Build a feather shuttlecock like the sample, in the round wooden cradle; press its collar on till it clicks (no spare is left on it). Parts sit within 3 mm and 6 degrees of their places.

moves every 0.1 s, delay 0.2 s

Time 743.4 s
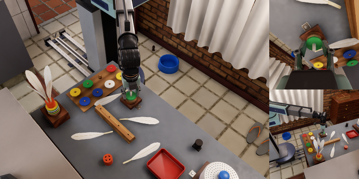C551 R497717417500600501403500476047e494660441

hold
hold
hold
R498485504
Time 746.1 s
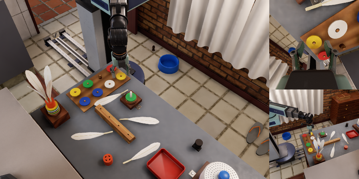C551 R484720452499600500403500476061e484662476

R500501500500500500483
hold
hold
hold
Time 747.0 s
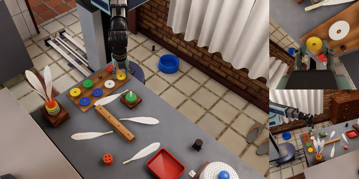C551 R484721452500600500403500476047e484662476

R508463478
R513459463
R518461449
R521467441
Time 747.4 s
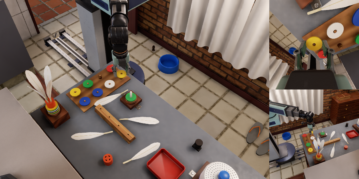C551 R486711447499600500403500476047e485654471

R523480435
R523493435
R520506445
R515512460
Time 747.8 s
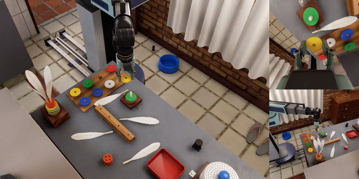C551 R494704425499600501403500476047e492648452

R509512477
hold
hold
hold
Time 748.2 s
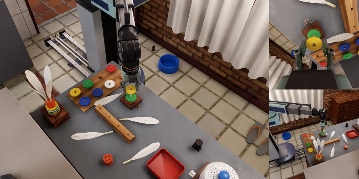C551 R497707417499600501403500476047e495650442

hold
R500501499
R500502499
R500505499
R500509499
R500514500
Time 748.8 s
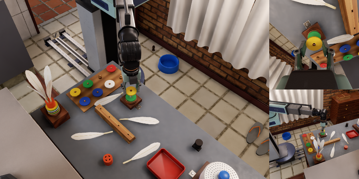C551 R497707417500600500403500476047e495651441

R500518500
R500520500
R500521500
R500517500
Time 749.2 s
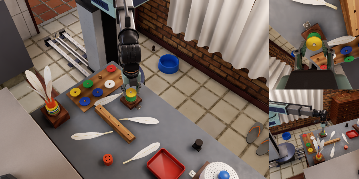C551 R497712417500600500403500476047e495655441

R500512500500500500513
hold
hold
hold
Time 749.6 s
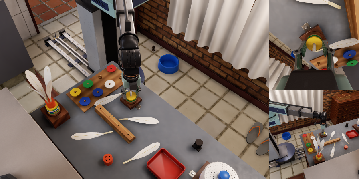C551 R497717417500600500403500476050e495659441

hold
hold
R497480502
R492463504
R474459509
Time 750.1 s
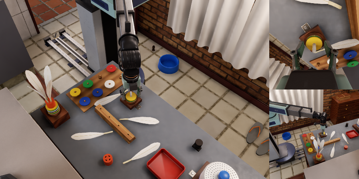C551 R497716417499600500403500476061e495659441

R455469513
R439487515500500499500
R431501516
R429511515
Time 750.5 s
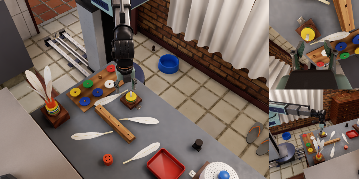C551 R486706420500600500403500476061e485649445

R430517514
R440519512
R454519509
R472515506
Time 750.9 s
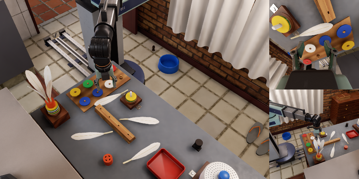C551 R464710424501600500403501476061e466653449

hold
hold
hold
hold
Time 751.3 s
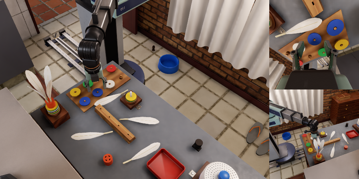C551 R457713426501600500403501476061e460656450

hold
R500510500
R500520500499500501500
R500523500
R500520500
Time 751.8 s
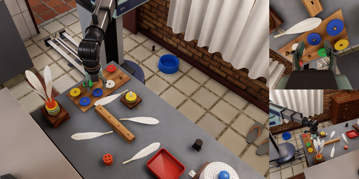C551 R457717426500600500403500476061e460658450

R500512500500500500500
hold
hold
R500500500500500500483
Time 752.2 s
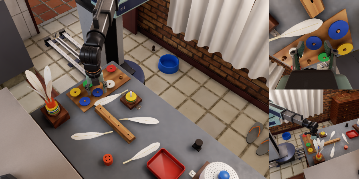C551 R457721426500600500403500476061e461662451

hold
hold
hold
R501499500
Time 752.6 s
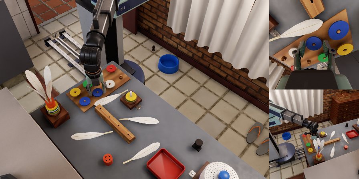C551 R457721426500600500403500476047e461662450

R502490500
R505479499
R517468496
R531463493
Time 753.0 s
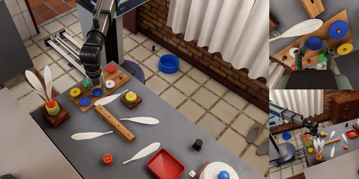C551 R458718426500600500403500476047e461660450

R545464490
R552467488
R557474487
R560482486
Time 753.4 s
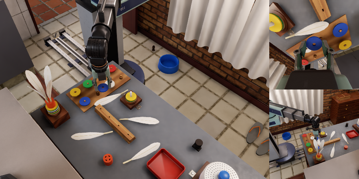C551 R469707423499600500403499476047e471651448

R562493486
R561502486
R549509489
R534513492
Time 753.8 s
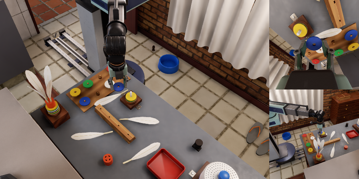C551 R490704418499600500403499476047e487647444

R519511496
R508507498
hold
hold
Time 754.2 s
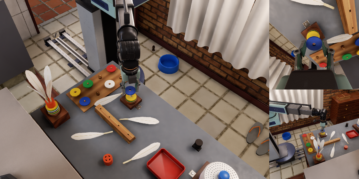C551 R497707417500600500403500476047e495650442

hold
R500501500
R501502500
R501506500
R501510500
R500518500
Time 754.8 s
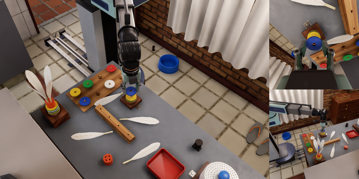C551 R497707417500600500403500476047e495651442

R500524500
R500522500
R500516500500500500514
R500508500
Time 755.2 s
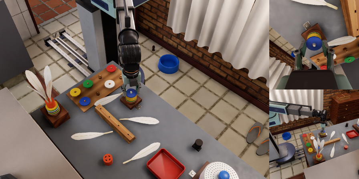C551 R497714417500600500403500476047e495656442

hold
hold
hold
hold
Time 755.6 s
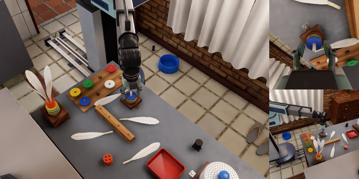C551 R497716417500600500403500476061e495658442

R490490508
R479482518
R465482530
R455489539
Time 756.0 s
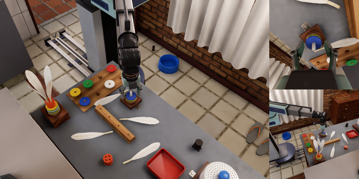C551 R495714419500600500403500476061e493656444

R448497544
R447501545501500500500
R455505539
R465508530
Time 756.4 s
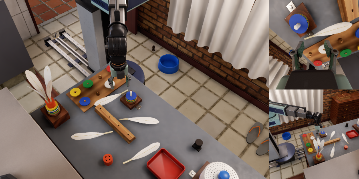C551 R480711431500600500403500476061e480654456

R479508518
R489505509
hold
hold
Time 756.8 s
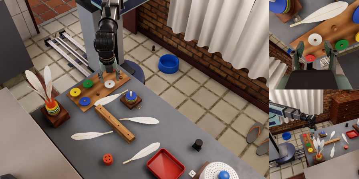C551 R471713439500600500403500476061e472656463

hold
R500511499
R500520499
R500524499
R500520499
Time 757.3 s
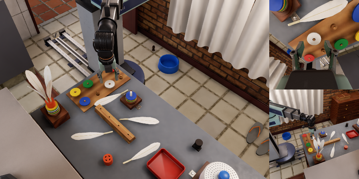C551 R471716439500600500403500476061e472658463

R500512500
hold
hold
R500500500500500500483
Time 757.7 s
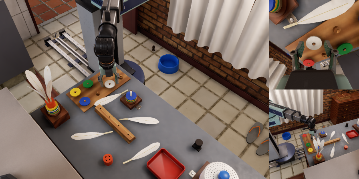C551 R471721439500600500403500476061e472662463

R500500500
hold
hold
R500498500
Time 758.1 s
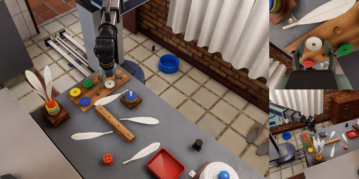C551 R471721439500600500403500476047e472662463

R502488499
R505476496
R515464487
R527459477
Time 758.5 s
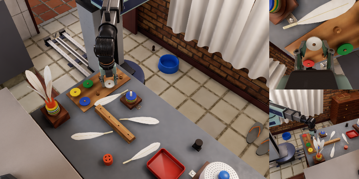C551 R471719438500600500403500476047e473660463

R538460468
R545466462
R549479459
R550493458
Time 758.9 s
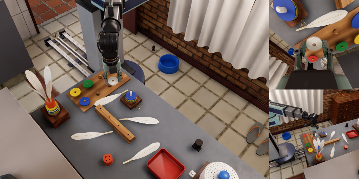C551 R481706430499600500403500476047e481650455

R542505465
R531512474
R518512486
hold
